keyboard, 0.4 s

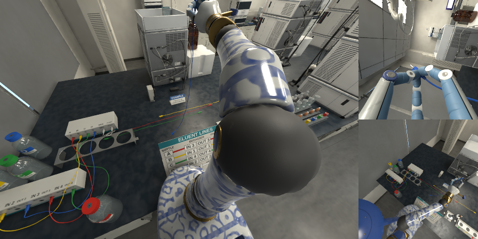R 67 54 623, -29 -21 93, -40 91 9, 1, tips 0 -4 139, 10 2 143, -11 2 143. Base. Camera 797, 0 75 66, 100 0 0

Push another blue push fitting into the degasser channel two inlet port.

> z18
